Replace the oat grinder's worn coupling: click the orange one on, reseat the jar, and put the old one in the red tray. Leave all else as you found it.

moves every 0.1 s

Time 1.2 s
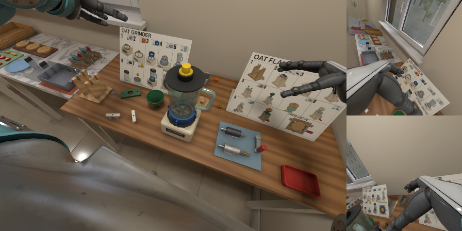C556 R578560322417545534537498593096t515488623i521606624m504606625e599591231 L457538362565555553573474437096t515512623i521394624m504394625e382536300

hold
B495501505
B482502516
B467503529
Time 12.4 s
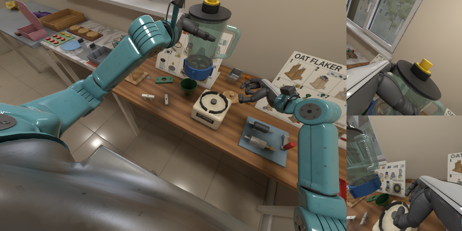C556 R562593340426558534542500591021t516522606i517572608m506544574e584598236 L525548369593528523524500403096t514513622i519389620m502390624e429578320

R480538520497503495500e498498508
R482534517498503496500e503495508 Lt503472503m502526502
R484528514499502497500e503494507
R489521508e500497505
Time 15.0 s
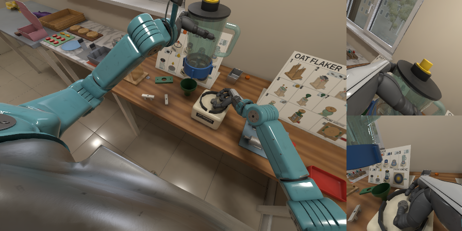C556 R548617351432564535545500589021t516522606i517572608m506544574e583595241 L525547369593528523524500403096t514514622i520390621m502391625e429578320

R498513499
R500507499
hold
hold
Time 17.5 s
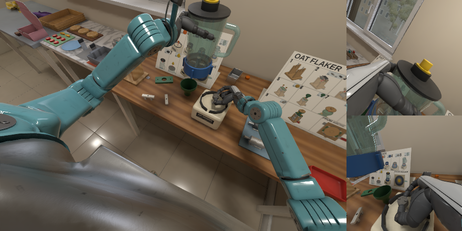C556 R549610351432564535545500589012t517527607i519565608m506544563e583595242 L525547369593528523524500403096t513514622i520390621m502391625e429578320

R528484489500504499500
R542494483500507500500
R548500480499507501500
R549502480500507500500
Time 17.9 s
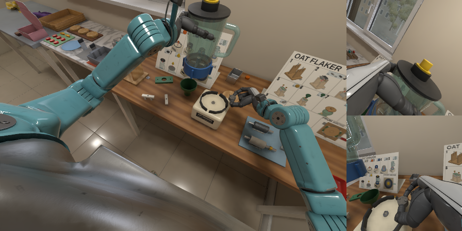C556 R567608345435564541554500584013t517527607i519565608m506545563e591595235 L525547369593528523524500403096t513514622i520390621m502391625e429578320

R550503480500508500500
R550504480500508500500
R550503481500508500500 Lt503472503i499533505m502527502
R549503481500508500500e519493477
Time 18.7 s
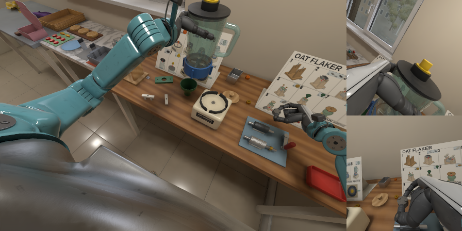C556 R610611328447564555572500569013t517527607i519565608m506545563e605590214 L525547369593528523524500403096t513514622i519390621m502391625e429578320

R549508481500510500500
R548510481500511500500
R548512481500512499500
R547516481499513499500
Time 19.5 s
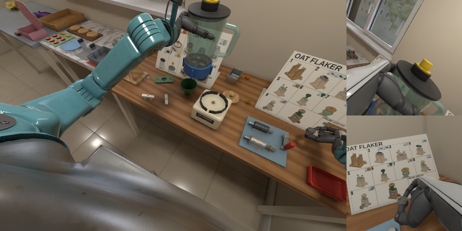C556 R649627314473564571594501535013t517527607i519565608m506545563e605591207 L525547369593528523524500403096t513514622i519390621m502391625e429578320

R526532491500517499500t502513493i501486493
R521528492500515500500 Lt502472503i501534505m503526502
R513525495500510500500
R507521498500506499500
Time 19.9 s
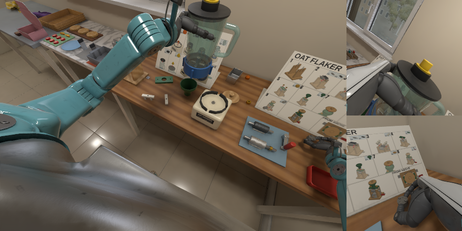C556 R657639312486564575598500518013t519527607i517564608m506545563e598596212 L525547369593528523524500403096t513514622i519390621m502391625e429578320

R504518499499504499500
R502517499
R501515499
R500511500
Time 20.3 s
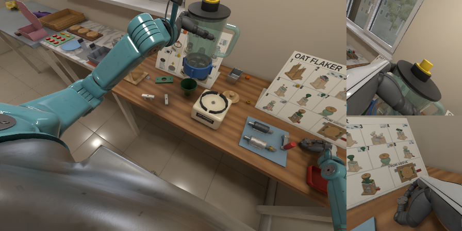C556 R658646311488565575599500516013t519527607i517564608m506545563e597597216 L525547369593528523524500403096t512514622i519390621m502391625e429578320

R500505500
hold
R500500499
hold
Rt500508496i502491496
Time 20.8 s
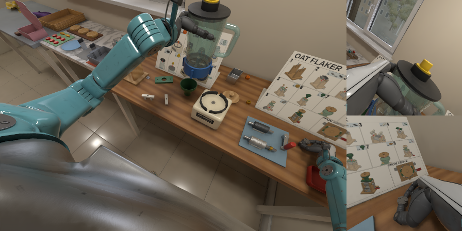C556 R658647312488565575599500516013t519527607i517564608m506545563e597597216 L525547369593528523524500403096t512514622i519390621m502391625e429578320

Rt500501499i500498499
Rt500499500i500501500
Rt500498500i500502500
Rt500497500i500502500
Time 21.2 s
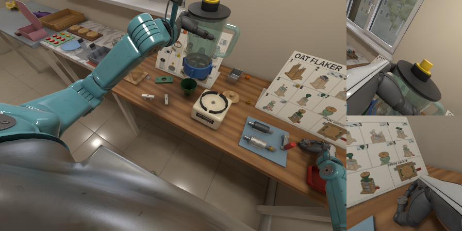C556 R658647311488565575599500516015t519525607i517566608m506545563e597597216 L525547369593528523524500403096t512514622i519390621m502391625e429578320

Rt500497500i500502500
Rt499493500i499507499m500499503
Rt498495499i499508499m500499506 Lt504472503i499534505
Rm500500507
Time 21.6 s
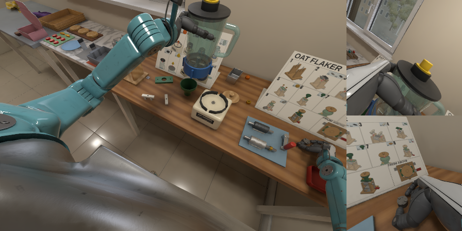C556 R658647311488565575599500516025t518519607i517574607m506544567e597597216 L525547369593528523524500403096t513514622i519390621m502391625e429578320

Ri500502500m500500506
R500497500t499500500m500500505
R500491499m500500504
R499483499501500500500
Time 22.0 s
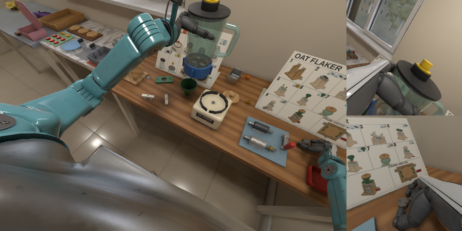C556 R658644311488565575599500516025t517519606i517575607m506544573e597597216 L525547369593528523524500403096t513514622i519390621m502391625e429578320

R497472497
R492463495501501501500e496504482
R483459489501502501500e490508477
R475459483502504500500e482512474
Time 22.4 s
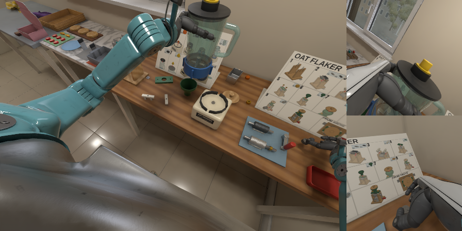C556 R653629308490564576599500513025t516519606i517575607m506544574e594599209 L525547369593528523524500403096t513514622i519390621m502391625e429578320

R470460479503504500500
R466463478503504500500
R462469476503505500500
R461477475504506501500
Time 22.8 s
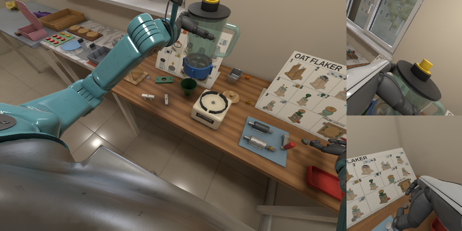C556 R638614298496561580600499505025t516519606i517574607m506544574e583605198 L525547369593528523524500403096t513514622i519390621m502391625e429578320

R463484476503505501500
R468490479503504500500
R477494485502503500500
R485497491
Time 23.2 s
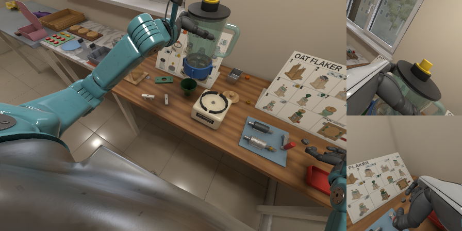C556 R627610291501558582600500499025t516519606i517574607m506544574e569608192 L525547369593528523524500403096t513514622i519390621m502391625e429578320

hold
R498500499
hold
hold
B502500502
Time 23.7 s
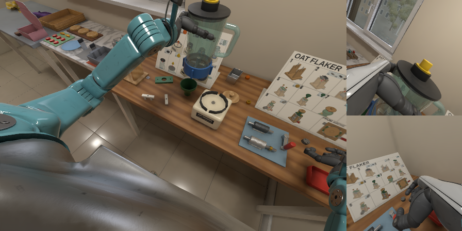C556 R626610290500558582600500500025t516519606i517574607m506544574e568608191 L525547369593528523524500403096t513514622i519390621m502391625e429578320

B508498511
B516497525
B526495539
B534494551
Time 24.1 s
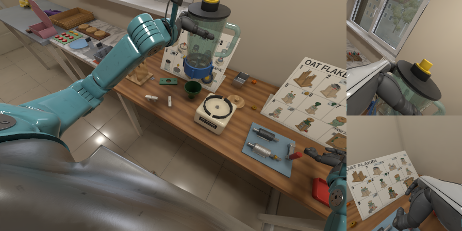C556 R626610290500558582600500500025t516519606i517574607m506544574e569608194 L525547369593528523524500403096t514514622i519390621m502391625e428578321

B540493560
B544493567
B547493570
B547493570
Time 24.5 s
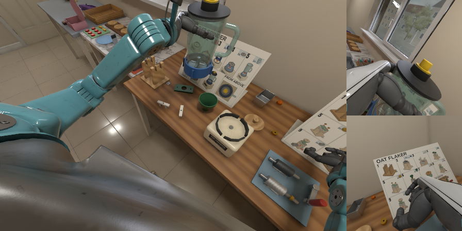C556 R626610290500558582600500500025t516519606i517574607m506544574e568608191 L525547369593528524524500403096t514514622i519390621m502391625e429578320

B545494568
B541494562
R499499499501500500500 B535494553
B527495542
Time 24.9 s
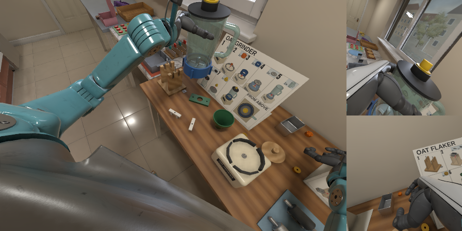C556 R626610290500558582600500500025t516519606i517574607m506544574e567608190 L525547369593528523524500403096t513514622i519390621m502391625e429578320

B518497529
B509499514
hold
hold
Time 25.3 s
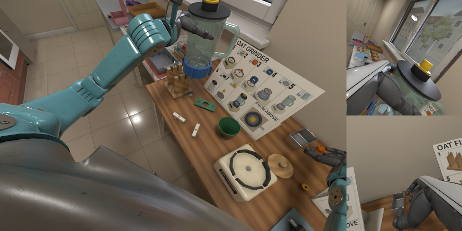C556 R626610290500557582600500500025t516519606i517574607m506544574e567608191 L525547369593528523524500403096t513514622i519390621m502391625e429578320

hold
hold
hold
hold
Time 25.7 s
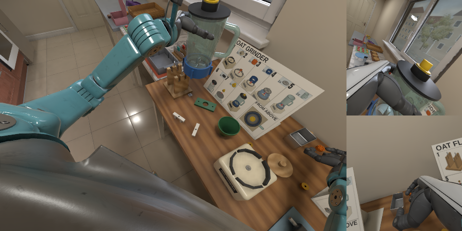C556 R626610290500557582600500500025t516519606i517574607m506544574e567608191 L525547369593528523524500403096t513514622i519390621m502391625e429578320

hold
R502500500498501500500
R505501500496503501500 Lt502472503i501534505
R513505500493505501500
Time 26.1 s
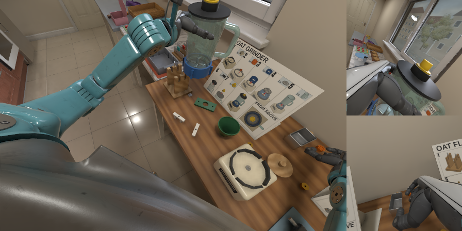C556 R628610290502561580600501497025t516519606i517574607m506544574e568609192 L525547369593528523524500403096t513514622i519390621m502391625e429578320

R523510501491506501500
R534516502490507501500
R541521502489508501500
R543524502489507501500
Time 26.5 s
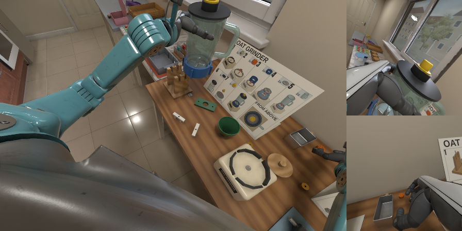C556 R641617291508571570599501488025t516519606i517574607m506544574e575608201 L525547369593528523524500403096t512514622i520390621m502391625e429578320

R544525502490507501500e525492521
R544525502491507501500
R543524502492506501500
R535525503493505501500
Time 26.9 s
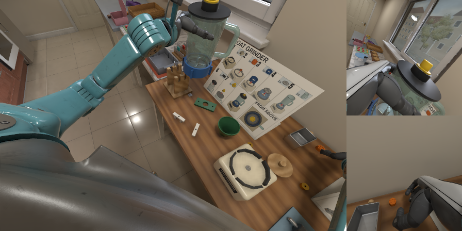C556 R662630292512580558597501477025t516519606i517574607m506544574e585604211 L525547369593528523524500403096t512514622i520390621m502391625e429578320

R526524504495504500500
R515521505497502500500
R507515504 Lt504472503
R501508503
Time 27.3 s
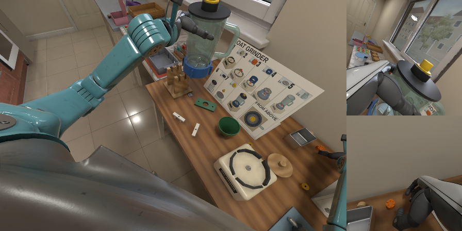C556 R668638293513583554597501475025t516519606i517574607m506544574e589601218 L525547369593528523524500403096t512514622i520390621m502391625e429578320

hold
hold
R500500499
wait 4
R500499499
R500499498 Lt505472503m502526502
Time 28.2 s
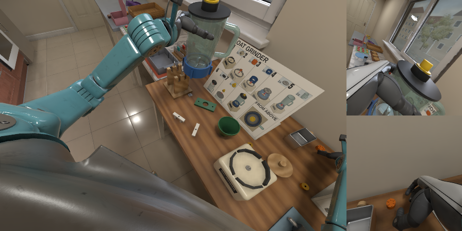C556 R667638294514583554597500475025t516519606i517574607m506544574e589601218 L525547369593528523524500403096t513514622i520390621m502391625e429578320

hold
hold
hold
hold
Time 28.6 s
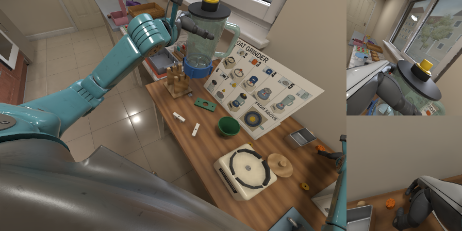C556 R668638293514583554597500475025t516519606i517574607m506544574e589601218 L525547369593528523524500403096t514514622i520390621m502391625e429578320

R501501505
R503502511
R505505518499500499500
R505508521
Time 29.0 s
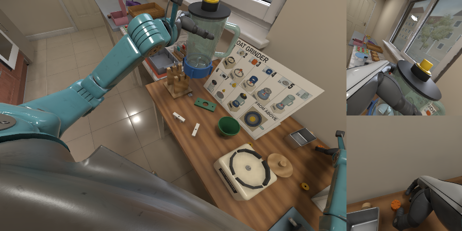C556 R669640299514583554597500475025t516519606i517574607m506544574e590600223 L525547369593528523524500403096t514514622i520390621m502391625e429578320

R504510517
R502512510
R501513504
R500511501
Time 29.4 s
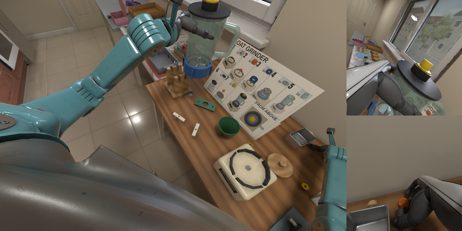C556 R670645303514583554597499475025t516519606i517574607m506544574e591597229 L525547369593528523524500403096t514514622i520390621m502391625e429578320

R500506500
hold
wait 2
Rt500505500i500495500
hold
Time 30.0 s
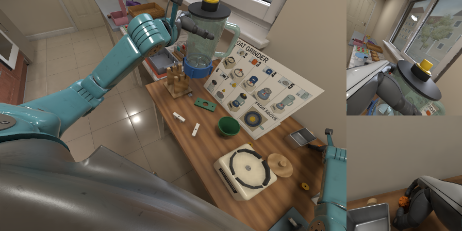C556 R670646303514583554597499475024t516520606i517573608m506544574e591597229 L525547369593528523524500403096t514514622i520390621m502391625e429578320

Ri500495500
Ri500495500
Rt501502500i501495500
Rt501502500i501495500
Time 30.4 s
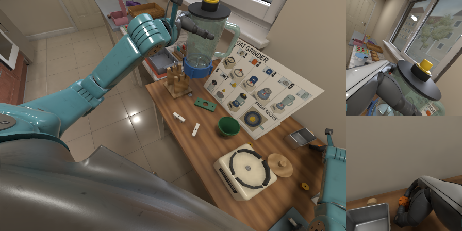C556 R670646303514583554597499475016t517524606i517567608m506544574e591597229 L525547369593528523524500403096t514514622i520390621m502391625e429578320

Rt501503500i501495500
Rt500501499i500498499
Rt500507497i501493496m500500498 Lt502472503
Rt501513495i502488493m500500497
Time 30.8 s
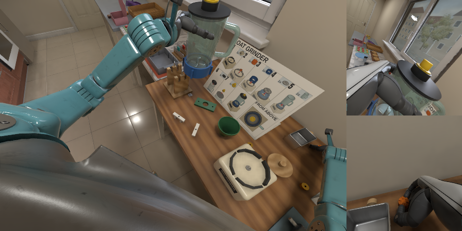C556 R670646303514583554597499475014t517525606i518564608m506544574e591597229 L525547369593528523524500403096t514514622i520390621m502391625e429578320

Rt501514495i502487493m500500497
Rt501516494i503484493m500500497
Ri503484492m500500497
Rm500500497
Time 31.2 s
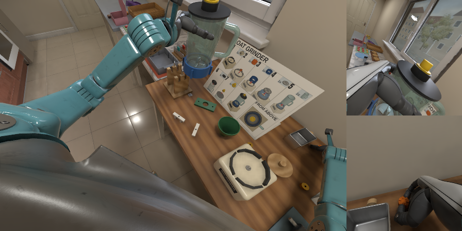C556 R670646303514583554597499475012t517527607i517565608m506544569e591597229 L525547369593528523524500403096t513514622i520390621m502391625e429578320

Rm500500497
R500496499
R500490499m500500497
R499480499
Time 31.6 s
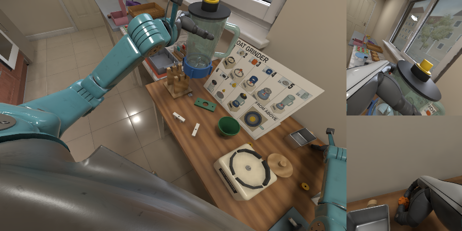C556 R670644303514583554597499475012t517527607i517565608m506544566e590597229 L525547369593528523524500403096t513514622i520390621m502391625e429578320

R496470499500499500500m500500497e502502490
R487464497500495500500
R475463495500490500500
R465464495501487501500
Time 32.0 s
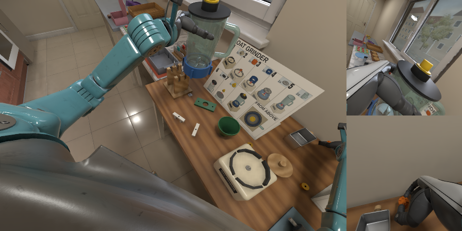C556 R664630302511583555598499482012t517527607i517565608m506544563e590600222 L525547369593528523524500403096t513514622i520390621m502391625e429578320

R459466497500486501500
R456469501500487500500
R454472506500488500500e494504489
R452475509500488501500e495503495
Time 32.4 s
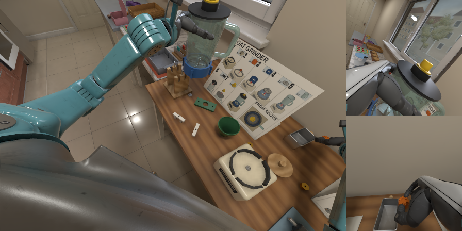C556 R646617303501583556600499500012t517527607i517565608m506544563e587603215 L525547369593528523524500403096t513514622i520390621m502391625e429578320

R452477511500489501500e493503501
R451478513500490501500e492503506
R451478515500490501500
R451478516500491501500
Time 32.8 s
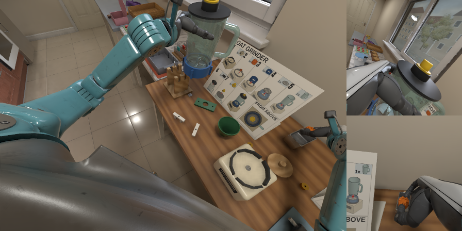C556 R625607308492583555599500515012t517527607i517565608m506544563e584604217 L525547369593528523524500403096t513514622i520390621m502391625e429578320

R452479516501491501500 Lt505472503i499534505
R454481515501492500500
R459483514500493500500
R468486511500494500500e499497514
